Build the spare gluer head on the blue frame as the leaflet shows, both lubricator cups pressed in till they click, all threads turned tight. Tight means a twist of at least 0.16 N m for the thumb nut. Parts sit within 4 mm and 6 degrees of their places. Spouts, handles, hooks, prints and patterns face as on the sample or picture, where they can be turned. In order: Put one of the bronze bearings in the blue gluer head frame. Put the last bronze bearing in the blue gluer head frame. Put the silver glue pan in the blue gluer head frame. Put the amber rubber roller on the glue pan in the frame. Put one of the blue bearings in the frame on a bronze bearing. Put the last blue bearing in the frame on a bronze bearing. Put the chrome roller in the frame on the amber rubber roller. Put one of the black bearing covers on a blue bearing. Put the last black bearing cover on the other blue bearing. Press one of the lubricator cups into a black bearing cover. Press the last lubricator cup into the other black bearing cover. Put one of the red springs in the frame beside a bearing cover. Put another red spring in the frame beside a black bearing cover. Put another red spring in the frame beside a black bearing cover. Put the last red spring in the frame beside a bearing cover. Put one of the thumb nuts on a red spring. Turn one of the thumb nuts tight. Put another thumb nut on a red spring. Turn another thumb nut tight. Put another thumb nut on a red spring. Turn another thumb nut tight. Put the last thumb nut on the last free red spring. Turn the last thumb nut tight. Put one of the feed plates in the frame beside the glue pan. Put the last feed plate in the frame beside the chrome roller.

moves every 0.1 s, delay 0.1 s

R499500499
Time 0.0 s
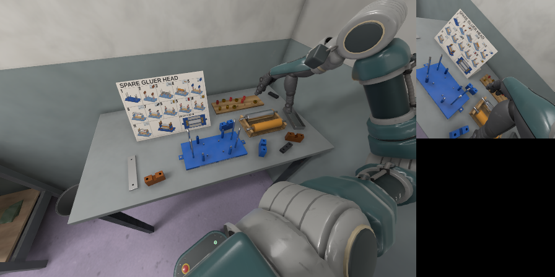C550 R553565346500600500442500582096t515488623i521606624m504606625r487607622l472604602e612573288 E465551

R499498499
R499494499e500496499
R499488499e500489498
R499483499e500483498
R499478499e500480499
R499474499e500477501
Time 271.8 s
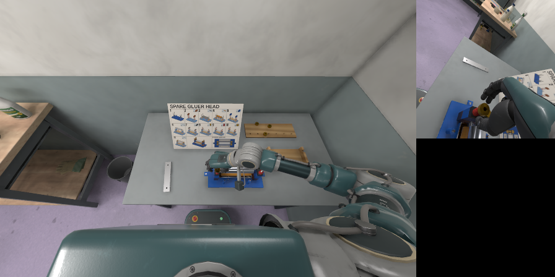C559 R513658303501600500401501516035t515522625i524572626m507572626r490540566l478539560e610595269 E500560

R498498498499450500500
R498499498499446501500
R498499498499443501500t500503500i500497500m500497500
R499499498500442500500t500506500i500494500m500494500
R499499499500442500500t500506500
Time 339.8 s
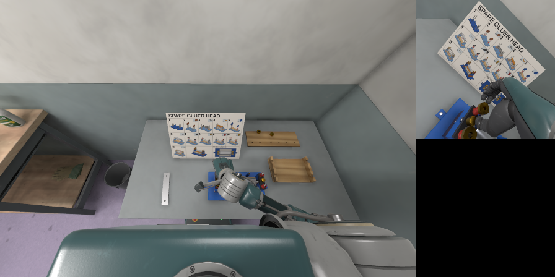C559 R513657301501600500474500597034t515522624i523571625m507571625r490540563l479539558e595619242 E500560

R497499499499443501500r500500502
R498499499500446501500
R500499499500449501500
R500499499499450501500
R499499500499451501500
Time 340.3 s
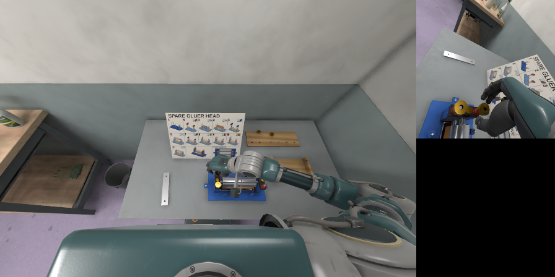C559 R513657300501600500405501532034t515522624i523571625m507571625r490540566l478539560e611597263 E500560

R498499499499449501500
R498499498500445501500i500501500
R498498498500442500500t500504500i500497500m500496500
R498499499499442500500
R498499499499442500500t500504500
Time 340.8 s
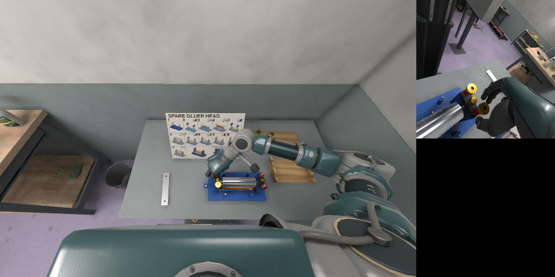C559 R513657299500600501418501442033t515523624i523571625m507570625r490540566l478539560e603593283 E500560

R499499498499441500500t500504500i500497500m500496500
R499499498500441499500i500497500
R499499499500442499500t500499500i500497501m500497501
R499499499500470499500t499500500i500499501m500501501
R499500498500515499500t501511497i500496499m500496498r500500499l501500499
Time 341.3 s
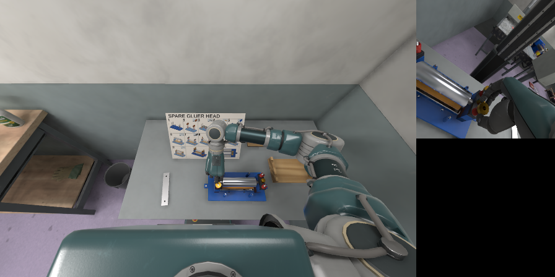C559 R514657299500600501508501400023t515527624i523566625m507564625r490540566l478539560e583594300 E500560

R500500498500547499500t502525492i499490496m499489495r500500497l501500497e532501477
R501500499500557500500t504534486i498484494m499484493
R499500498500558500500i498486495m499487494r500500497l501500497
R499499497500558500500t508532486i498486495r500500497
R499499497500558501500t509529488i498487496m499487495l500500498
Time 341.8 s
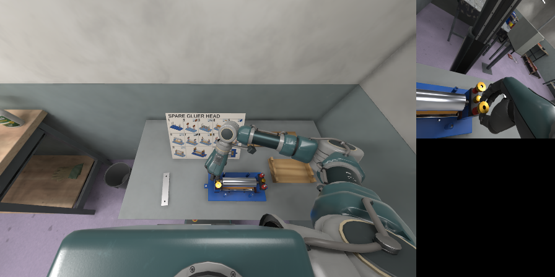C559 R514657299501600501446501416015t511532623i524563624m506561624r490540563l479539557e596595289 E500560

R498500498500558501500t509525491i498490497m500490496r500500497l500500498
R498500498500556500500t508518494i498493498m500493497l500500498
R498500497500552500500t507513496i499495498m500496498r500501497l500501498
R498500497500550501500t506508498i499497499m500498499l500501498
R497500497500549501500t505506499i499498500m500499500r500501498
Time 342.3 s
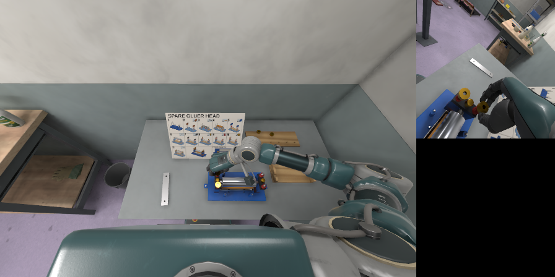C559 R514657300501600500400501500016t514531624i524564625m506561624r490540559l479540553e610594270 E500560

R497500497500549500500t504509498i499495499m500497499r500501499l500501499
R497500498501552500500t505515496i499492498m500494498r500502499
R497500498501556500500t505517495i499491498l500501499
R497500499501558500500m500494498
R497500499501559500500t504514496i499493498m500495498e448550463
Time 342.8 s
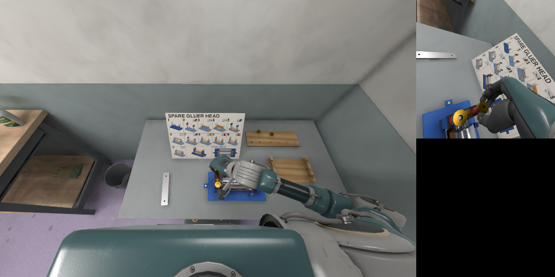C559 R513657300500600499438501579017t514531624i523564625m506561624r490542556l478541551e605608251 E500560

R497500499501559500500t502506498i500498499m500498499
R497500500501556500500t500499500i500501500m500501500
R497500500500522499500i500502500m500501500
R498500500500478499500t501499500i500503500m500502500e529484512
R500500500500450500500t501499500i500503500m500501500l500500501
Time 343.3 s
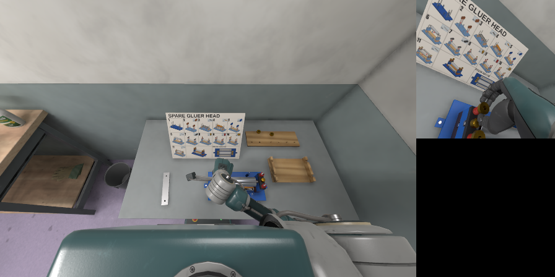C559 R514657301499600500519500598021t513528624i523565625m506563625r490542556l478542551e581628237 E500560

R500500499500443500500t501496500i500505500m500504500r500499501
R498499499500442500500t501494500m500507500r500500503l501498504
R497499499500442501500i500503500r500499503l500499503
R497499499499445501500r500499507l501499505
R498499500499449501500m500501501l500500503
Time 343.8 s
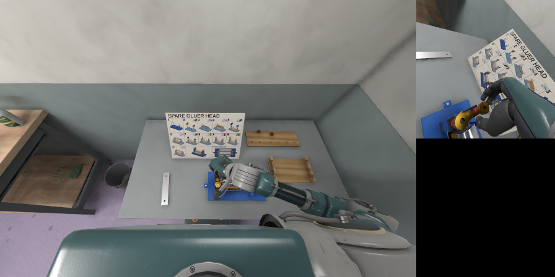C559 R513657300501600500423501564034t515522624i524571625m506571624r490541560l478540555e609601258 E500560

R498499500500451501500r500499505l500500503
R499499500500452501500
R499499499500451501500
R498499499499447500500m500501500l501499502
R497499498499444500500t500503500i500498500m500497500
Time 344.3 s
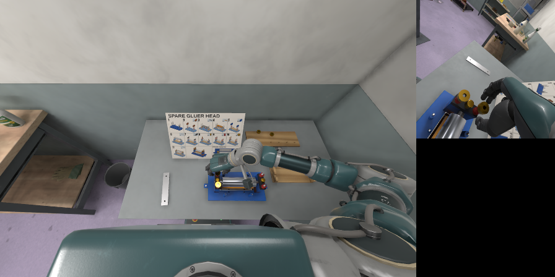C559 R514657300501600501400501491035t515522624i524571625m506571625r490540566l478540558e610592273 E500560

R497499498499442500500t500505500i500496500m500495500
R498500498499441500500i500496500m500495500
R499499498499441500500t500504500i500496500m501495500
R499499498500441500500t500504500i500496500
R499500498500441499500m500498500e457497535
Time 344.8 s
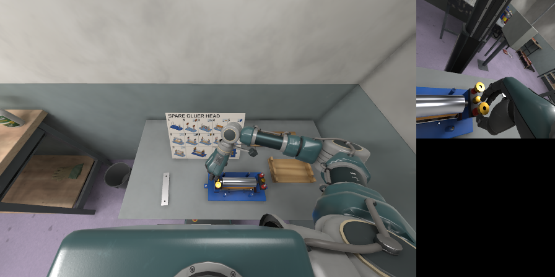C559 R514657299500600500456500410025t515526624i524567625m506566625r490540566l479539560e594593293 E500560

R498500499500449499500t500507498i500498499m499497498r500500499l500500499
R498499499500488499500t502520494i499493498m499491496r500500497l500500497
R499500498500530499500t503530488i498487495m499486493
R500500498500553499500t502530487i498485494m500487494r500500497l501500497
R499499498500557500500t502531487i498484494m500486494r500500497e539500468
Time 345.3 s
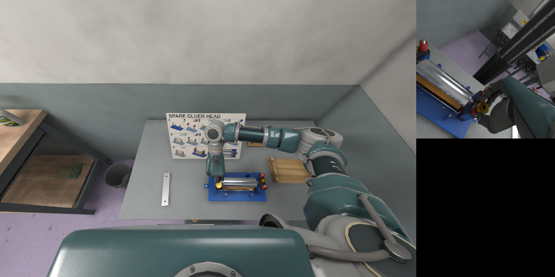C559 R514657299500600500496500400017t516531624i524563625m505561624r491540563l479539557e586593299 E500560

R498499498500558500500t503530487i498485495l501501498
R498499498500558500500t504527489i497488496m500487495r500500497l500500498
R498500498500559500500t504521493i497491498m500490497l500500498
R498500498500558500500t503514496i498494499m500493498r499500497l500500498
R498500498500554500500t502510497i499496499m500495498r499501498l500501498e522502459
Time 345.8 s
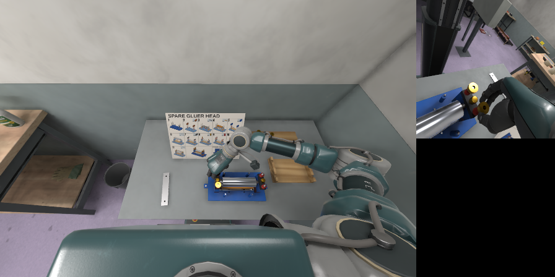C559 R514657300501600500412501452016t514531624i524563625m506562625r491540559l479539554e605592281 E500560

R498500499500551500500t502507498i499497499m500497499
R498500499501549500500t502505499i499498499m500498499r500501499l500501499e508515459
R498500498501548500500t502504499i499499499r500502500
R498500499501550500500t502506498i499497499m500497499r500502500l500501500
R498500499501554500500t502510498i499495499m500495499r500502499
